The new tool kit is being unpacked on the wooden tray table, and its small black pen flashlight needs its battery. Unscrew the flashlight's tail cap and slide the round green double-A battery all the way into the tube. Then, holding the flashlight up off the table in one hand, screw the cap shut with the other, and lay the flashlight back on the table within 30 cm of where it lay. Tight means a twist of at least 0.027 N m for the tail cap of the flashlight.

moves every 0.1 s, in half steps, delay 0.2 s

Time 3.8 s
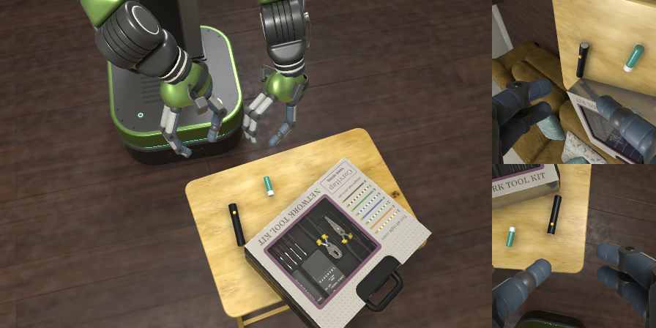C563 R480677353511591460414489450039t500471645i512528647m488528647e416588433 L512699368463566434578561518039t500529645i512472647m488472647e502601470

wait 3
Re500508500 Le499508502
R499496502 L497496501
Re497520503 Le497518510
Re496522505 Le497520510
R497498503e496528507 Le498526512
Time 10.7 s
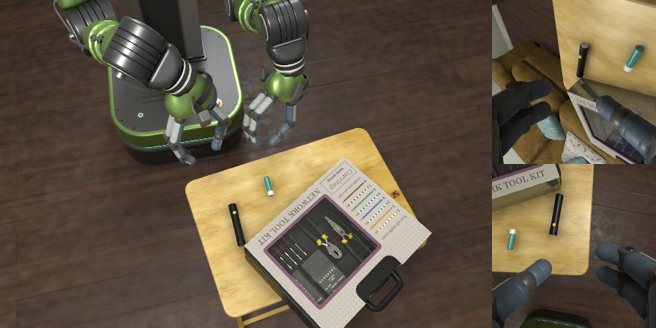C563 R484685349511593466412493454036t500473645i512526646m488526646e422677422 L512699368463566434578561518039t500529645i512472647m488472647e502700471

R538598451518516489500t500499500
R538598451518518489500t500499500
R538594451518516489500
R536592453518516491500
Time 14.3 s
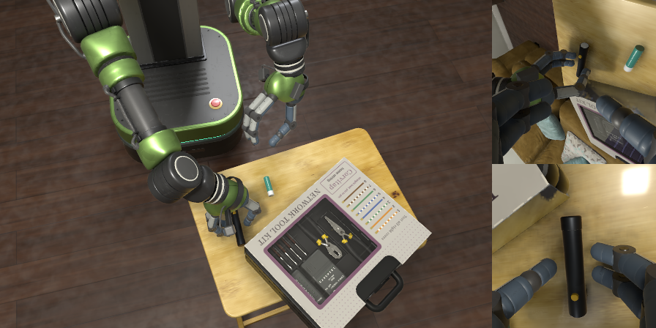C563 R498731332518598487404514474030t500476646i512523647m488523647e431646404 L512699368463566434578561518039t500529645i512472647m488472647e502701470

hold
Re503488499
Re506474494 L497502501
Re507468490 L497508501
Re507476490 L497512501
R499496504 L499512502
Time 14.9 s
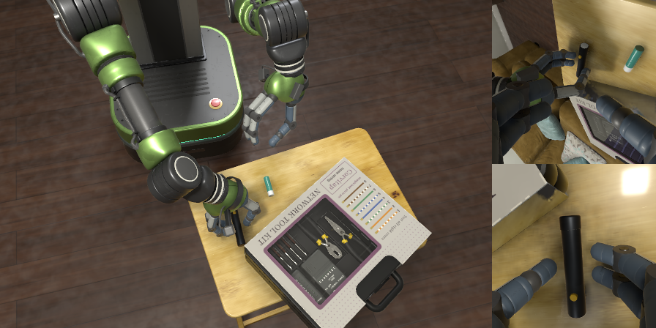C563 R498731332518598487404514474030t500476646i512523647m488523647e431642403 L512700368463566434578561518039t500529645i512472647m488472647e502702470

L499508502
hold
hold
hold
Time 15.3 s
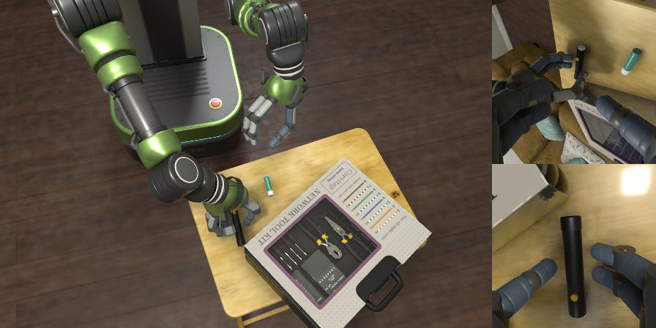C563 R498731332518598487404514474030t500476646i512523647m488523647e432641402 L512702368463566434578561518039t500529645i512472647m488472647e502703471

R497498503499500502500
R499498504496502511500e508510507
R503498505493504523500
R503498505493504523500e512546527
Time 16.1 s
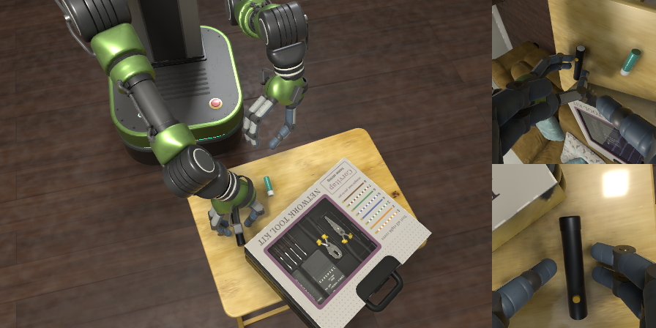C563 R499731332505598483403501476030t500476646i512523647m488523647e434647406 L512702368463566434577561518039t500529645i512472647m488472647e502704470

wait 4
R496500505 L497502501
R496502505e497512501 L497504501
R496506505e497516501 L497506501
R497506503e497512503 L499506502
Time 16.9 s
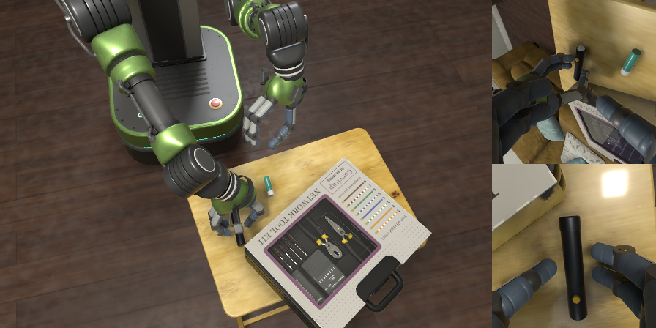C563 R499732332506598483403501476030t500476646i512523647m488523647e434648406 L512702368463566434578561518039t500529645i512472647m488472647e502704470

R496496505e500496500 L499496502e501496498
hold
L498494499
hold
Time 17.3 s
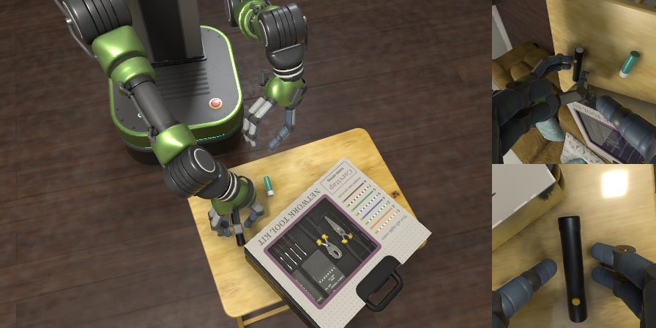C563 R499732332505598483403501476030t500476646i512523647m488523647e434648406 L512702368463566434578561518039t500529645i512472647m488472647e502704470

L497498501
Rt500505500i500494500m500494500
hold
Rt500505500i500494500m500494500
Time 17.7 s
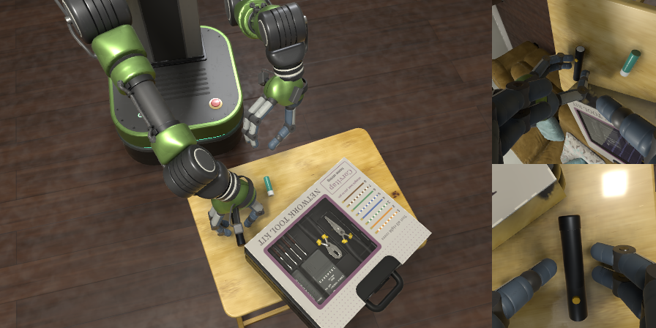C563 R499732332505598483403501476028t500477646i512522647m488522647e434648406 L512702368463566434578561518039t500529645i512472647m488472647e502704470

Rt500505500i500494500m500494500
Rt500505500i500494500m500494500
Rt500505500i500494500m500494500
Rt500503499i500497499m500497499
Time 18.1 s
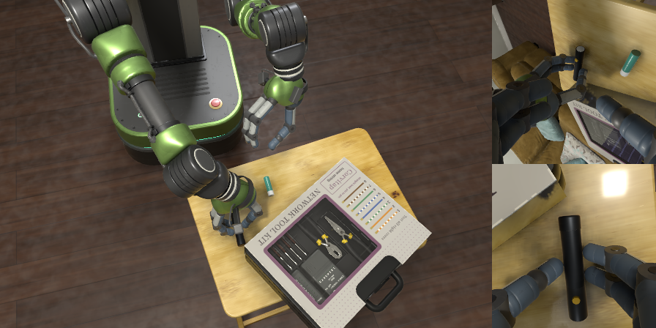C563 R499732332505598483403501476015t500483646i512515647m488516647e434648406 L512702368463566434578561518039t500529645i512472647m488472647e502704470

Rt500514494i500489495m500488495
Rt500525486i500480490m500480490
Rt500530482i500476488m500476488
Rm500476488
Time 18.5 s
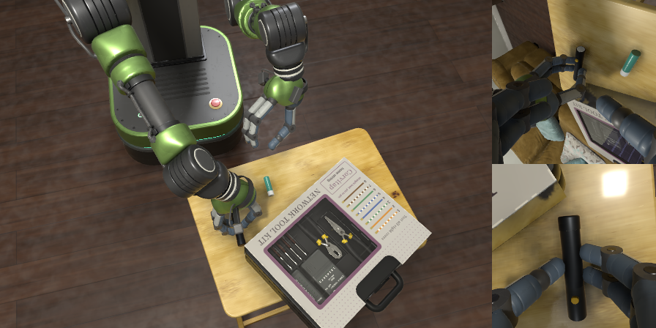C563 R499732332505598483403501476011t500485645i512513647m488514647e434648406 L512702368463566434578561518039t500529645i512472647m488472647e502704470

Rt500527485i500476488m500475488
hold
Rm500475487
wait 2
R497480503 L497498497499502497500
R496462505 L495498494497506497500
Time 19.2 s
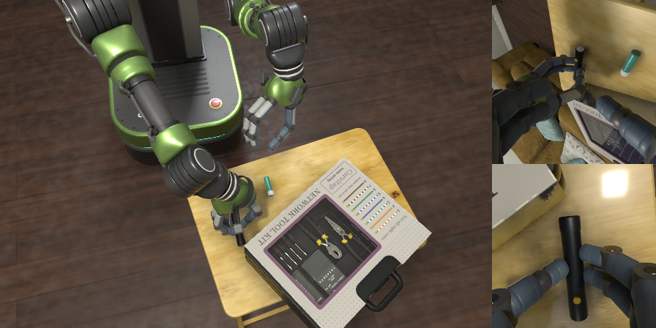C563 R499732332506598483403501476009t500487644i512513646m488514647e434648406 L512702368463566434578561518039t500529645i512472647m488472647e502704470

R494448505496496499500 L495498490495508494500i500501500m500501500
R491454503489488496500 L492498487494510492500i500501500m500501500
R488462498478480495500 L491498482493514489500
R485474495473474493500 L488498477491516489500t500499500
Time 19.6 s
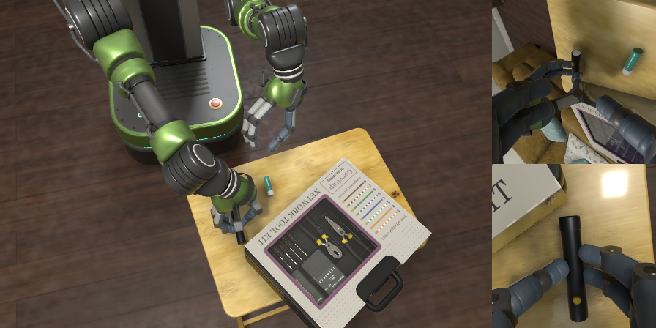C563 R499726332506598482403501475009t500487643i512513646m488514647e431660410 L512702367463566434579559514039t500529645i512473647m488473647e502704470

R484484497469470492500 L489498474489518488500t500500501
R485488495469468492500t500517490i500488494m500482491 L488496471488520486500t500496499i500503499m500503499
R485492495468468494500t500514492i500488494m500487494 L488496471488520486500t500499500i500501500m500501500
R485492493468470494500t500489508i500506505m500506505 L488496471488520486500
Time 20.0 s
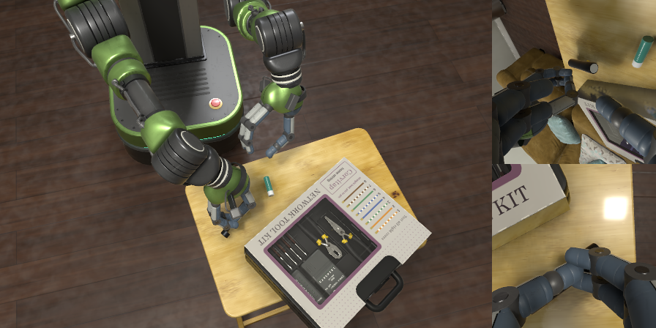C563 R497722331514594468409500460000t500500638i512501641m488502642e426671416 L510702363460565435584554503038t500528646i512473646m488473646e501703469

R489496496478478495500t500491508i500504505m500504505 L491498481490514491500
Rt500494506i500502504m500501503 L495498490
Rt500500502
Rt500508496i500494497m500494497 L497498501
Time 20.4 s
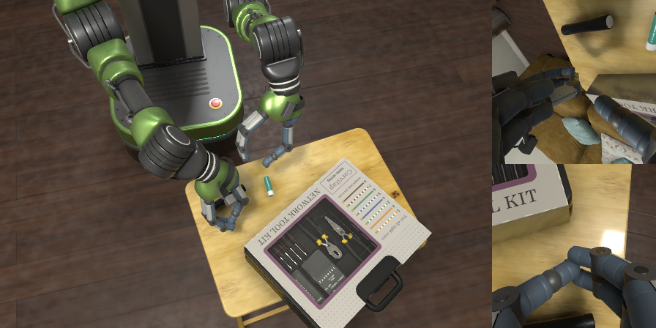C563 R495721330523587457416495446000t500493645i512505646m488506646e423677418 L508702358458564435587548491036t500527645i512474646m488474646e501703468

Rt500519489i500485492m500485492 L499498502
Rt500527482i500477487m500478487
Rt500522486i500482490m500482490
Rt500514492i500487494m500487494
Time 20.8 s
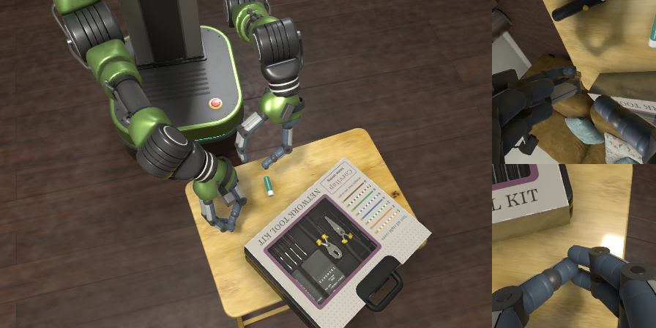C563 R495721330523587457417495445000t500497643i512502645m488502645e423677418 L508702358458563435587547490036t500527645i512474646m488474646e501703468

Rt500506497i500494497m500494497
Rt500499500i500499500m500499500
Rt500495502i500503501m500503501
hold
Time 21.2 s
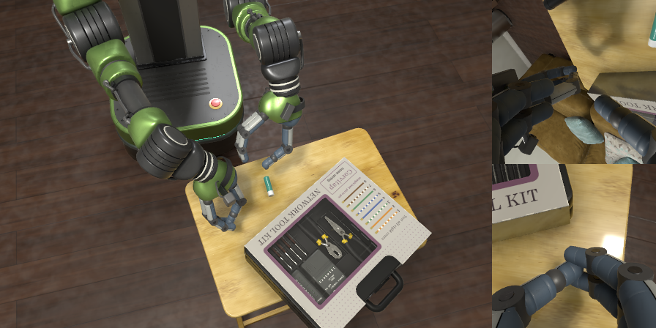C563 R495721330523587457417495445000t500498642i512501645m488501645e423677418 L508702358458563435587548490036t500527645i512474646m488474646e501703468

Rm500502501
hold
Ri500502501
Rt500497501
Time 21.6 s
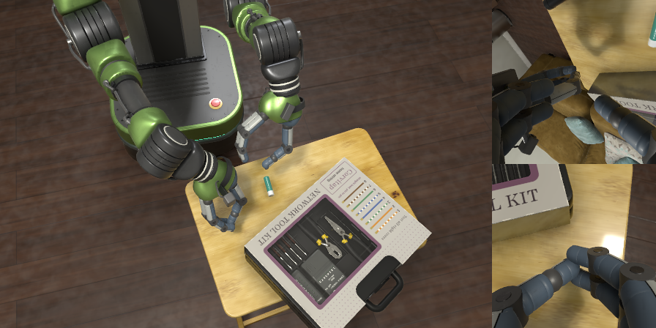C563 R495721330523587457417495445000t500496643i512502646m488503646e423677418 L508702358458563435587548490036t500527645i512474646m488474646e501703468

hold
hold
R495498509503508499500
R493498517507518498500t500497500i500503500m500502500
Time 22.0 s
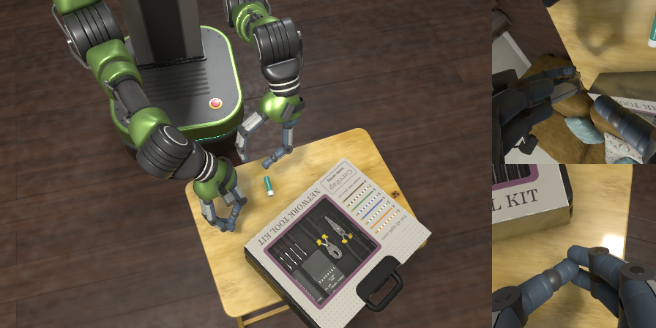C563 R495721330523587457417495445000t500495643i512503646m488503646e423677418 L508702358458563435587548490036t500527645i512474646m488474646e501703468

R490498524511530497500t500493501i500507501m500507501
R489500528516536497500t500492502i500508501m500509501
R488500532516540497500t500488502i500513501m500514501
R487500534518542497500t500494501i500507500m500507500
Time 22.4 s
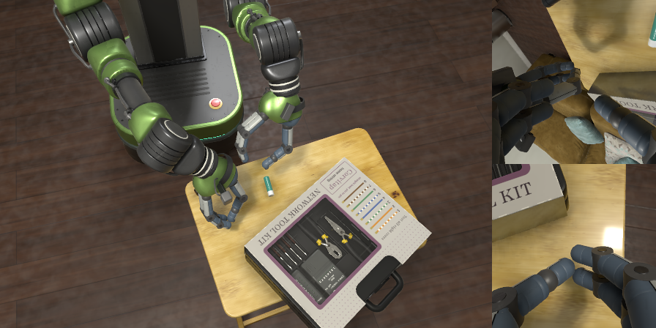C563 R493721333518589459409499458002t500489644i512509647m488508647e422680422 L508702358458563435587548490036t500527645i512474646m488474646e501703468

R487498534518542497500t500491500i500510500m500510500
R487498534518542497500t500496500i500504500m500504500
R487500534518542497500t500493500i500507500m500507500
R488500532518542497500t500496500
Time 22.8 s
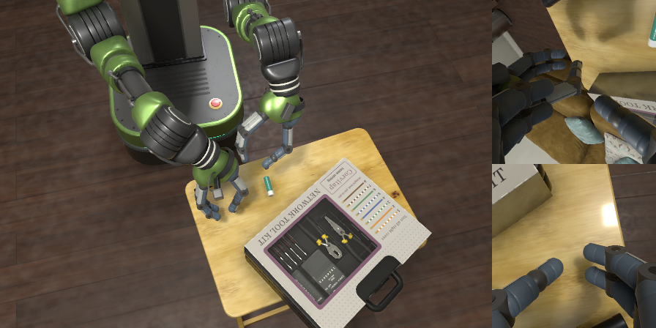C563 R491721339510593465402504482023t500479645i512519647m488519647e421684426 L508702358458563435587548490036t500527645i512474646m488474646e501703468

R488500532516542497500t500496500i500505499m500505500
R487500534516542497500t500497500m500504500
R487500534518542497500i500503500
R486498531518542497500i500502500
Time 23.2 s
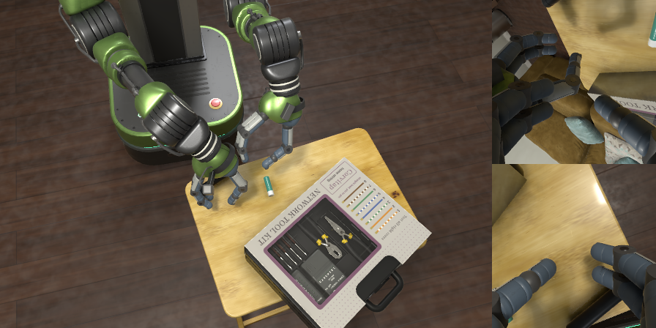C563 R489722344504596473401506508033t500474645i512524646m488524647e421687430 L508702358458563435587548490036t500527645i512474646m488474646e501703468

R486500531518542497500
R485500533518542497500
R485500533518542497500
R485500533518542497500
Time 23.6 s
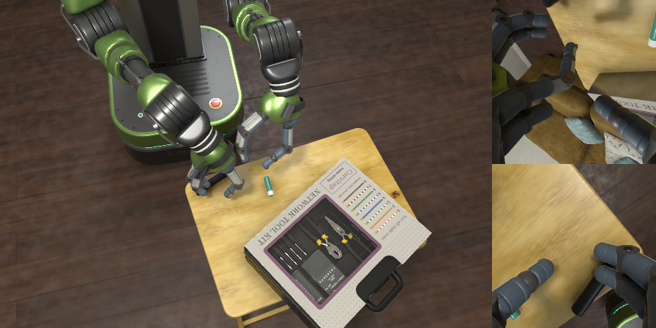C563 R487722350500599483406506533035t500473645i512526647m488526647e420689433 L508702358458563435587548490036t500527645i512474646m488474646e501703468

R488500532518542497500
R488500532516540497500
R487500527514536496500
R488500524511530497500
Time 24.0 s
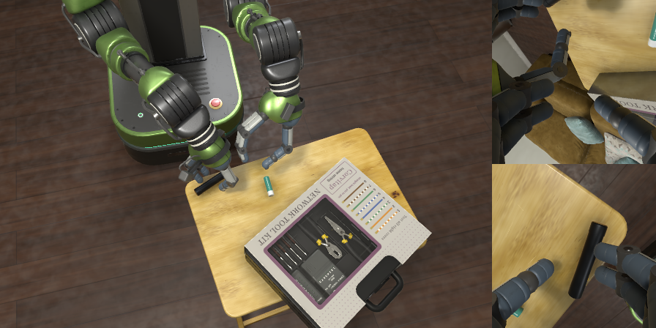C563 R484722356499600494417503556035t500473645i512526647m488526647e420691435 L508702358458563435587548490036t500527645i512474646m488474646e501703468

R493500517509518499500
hold
hold
hold
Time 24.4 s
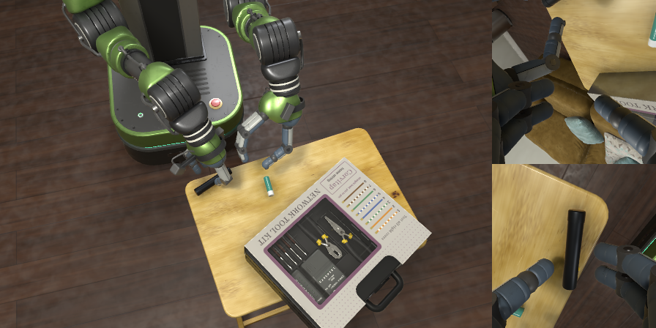C563 R483723359500600500426500567035t500473645i512526647m488526647e419692436 L508702358458563435587548490036t500527645i512474646m488474646e501703468

hold
hold
R498498499
R499500497
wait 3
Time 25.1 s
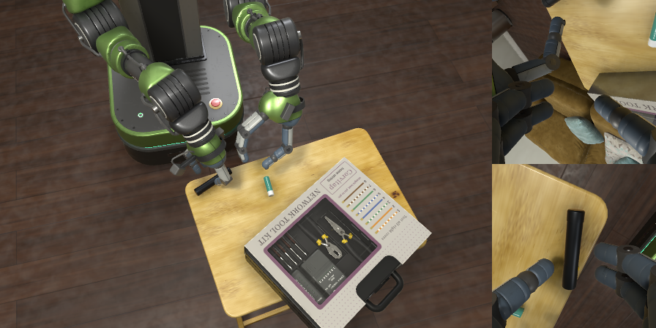C563 R483723359500600500426500567035t500473645i512526647m488526647e420692436 L508702358458563435587548490036t500527645i512474646m488474646e501703468

Rt500502500i500497500m500498500
R499502502t500504499m500496499
R499508502500502500500t500502500i500498500m500498500
R499512502t500505499i500496499m500495499
R499512502t500499500i500500501m500500501
R499512502i500501500m500501500
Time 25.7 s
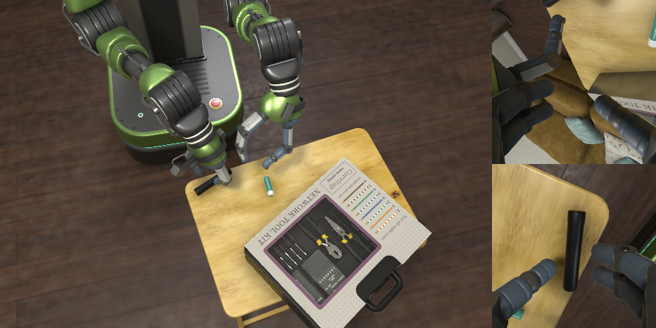C563 R483724358500600500426500567029t500476645i512523646m488523646e419692436 L508702358458563435587548490036t500527645i512474646m488474646e501703468

R499512502t500498501i500501500
R500514500498502499500m500501500
R500512500
R500512500
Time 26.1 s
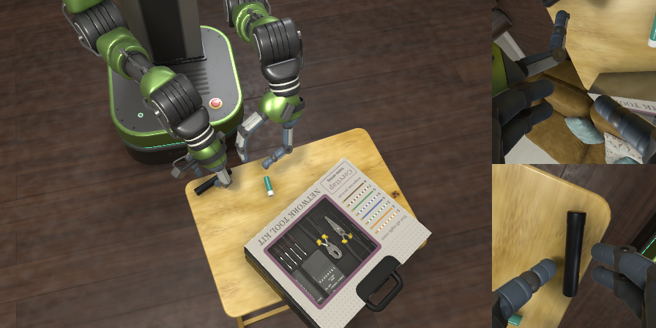C563 R483726358500600500426500568031t500475645i512523646m488523647e419692437 L508702358458563435587548490036t500527645i512474646m488474646e501703468

R499512502
R499512502
R499512502
R497514501
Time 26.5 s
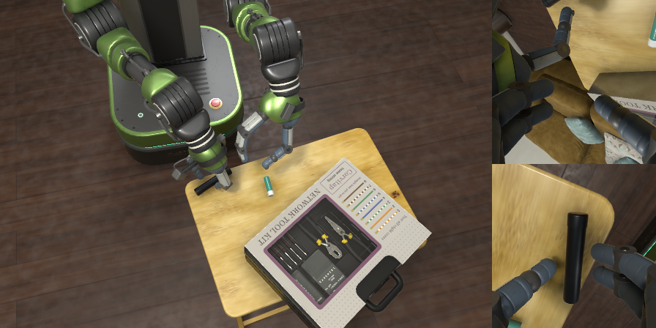C563 R483729358500600499427500568031t500475646i512523646m488524647e419693437 L508702358458563435587548490036t500527645i512474646m488474646e501703468

R497514501
R497514501
R499512502
R499512502
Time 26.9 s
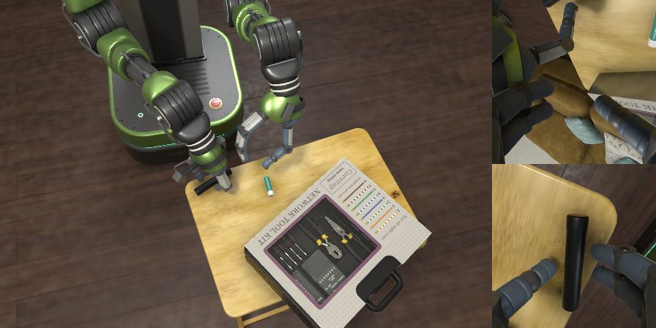C563 R483731358500600499427500568031t500475646i512523646m488524647e419693438 L508702358458563435587548490036t500527645i512474646m488474646e501703468

R499512502
R499512502
R497498501
hold
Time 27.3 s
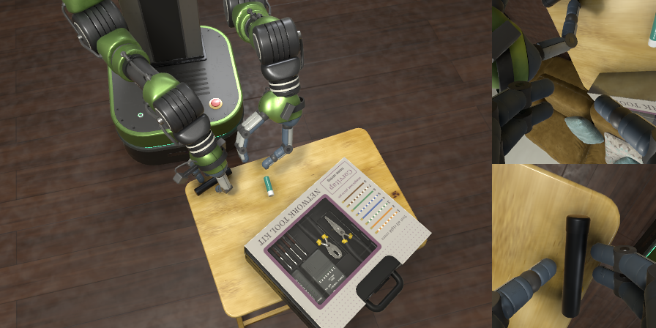C563 R484733358500600499427501568031t500476646i512523646m488524646e418693438 L508702358458563435587547490036t500527645i512474646m488474646e501703468

hold
hold
hold
hold
Rt500505500i500496500m500495500
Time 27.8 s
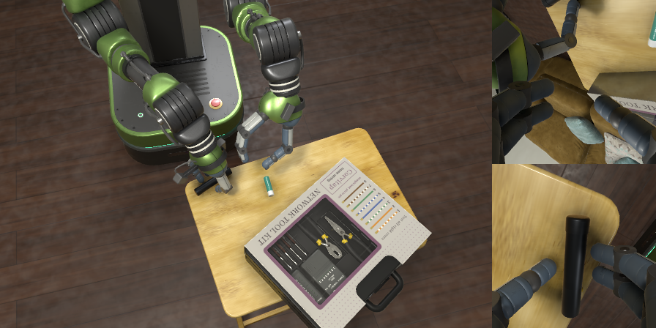C563 R483733358500600499427500568030t500475646i512523646m488523647e418693438 L508702358458563435587548490036t500527645i512474646m488474646e501703468

R500498500
Rt500505500i500496500m500495500
Rt500505500i500496500m500495500
Rt500505500i500496500m500495500
Rt500505500i500496500m500495500
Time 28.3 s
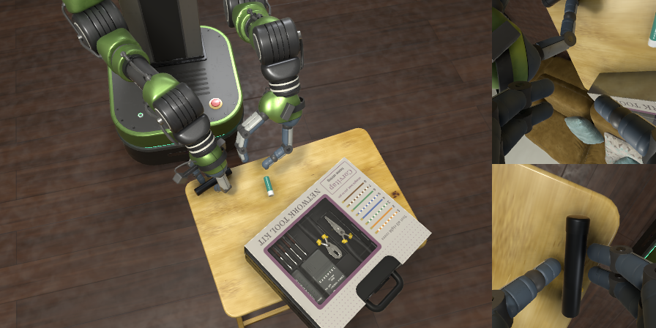C563 R483733358500600499427500568021t500481646i512519646m488519647e418693438 L508702358458563435587548490036t500527645i512474646m488474646e501703468

Rt500500499i500501500m500495500
Rt500504498i500498499m500498499
Rt500516494i500488496m500489496
Rt500526487i500479492m500482491
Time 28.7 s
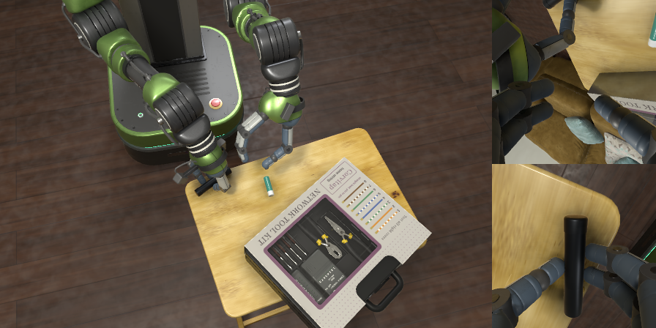C563 R483733358500600499427500568016t500483646i512518647m488514647e419693438 L508702358458563435587548490036t500527645i512474646m488474646e501703468

Rt500530483i500476489m500476488
Rt500528484
Ri500476489
hold
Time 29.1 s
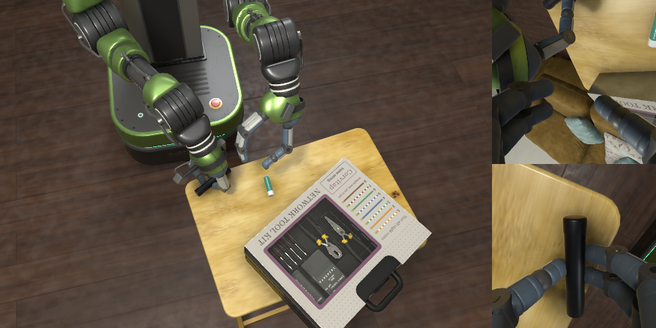C563 R483733358500600499427500568011t500487644i512516646m488514647e418693438 L508702358458563435587548490036t500527645i512474646m488474646e501703468

hold
R499470502 L503498499499504497500t500499500i500501500m500501500
R500444500498496499500 L504498495499506496500t500495499i500503499m500504499
R502440492491486503500 L507496492498510493500t500498500i500501500m500501500
R502458486483474507500 L509496490497510491500t500500501
R504476480478466510500 L512496487497512489500t500502501
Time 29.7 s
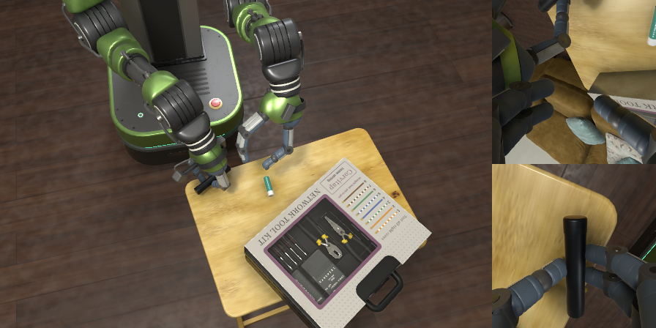C563 R484727358500600499426501567011t500487644i512516646m488514646e419692437 L509702357458564436588546488032t500525645i512476646m488476646e501703467

R502486480476462511500 L513496485498514487500t500501500
R505492478476460511500 L514494483496516486500
R503494478476460511500 L514494483496516486500
R502494480474462509500 L512496483496518486500
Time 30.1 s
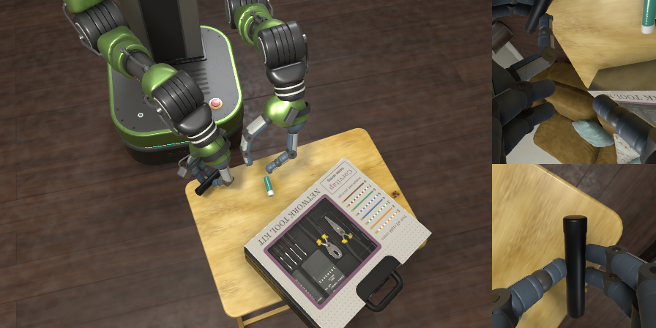C563 R484723354496599485414504551011t500487644i512516646m488514646e420692437 L511701355457566438590540480034t500526646i512475646m488476646e503702465

R502494480474462509500 L508496482496518486500
R502494480473462506500 L505494483496518486500
R503494478471462506500t500526485m500475487 L503496482496516486500
R502496480471462506500 L503496482496516486500
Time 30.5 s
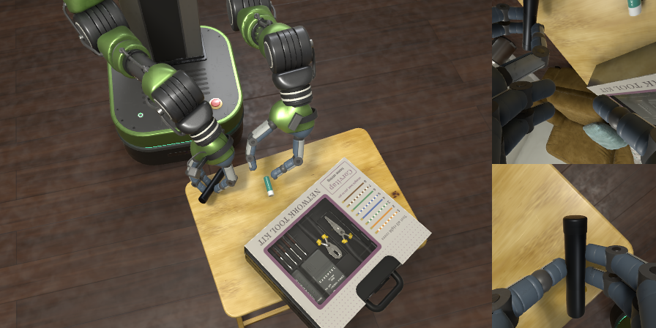C563 R485722350495595469404504528011t500487644i512516646m488514646e419693438 L513701351456568441590532470034t500526645i512475646m488476646e504700462

R502496480471464506500 L503496482498516487500
R502496480471464506500 L502494480496516486500
R501496477471464506500 L500494481496518486500
R501496477469464505500 L496494480496518486500
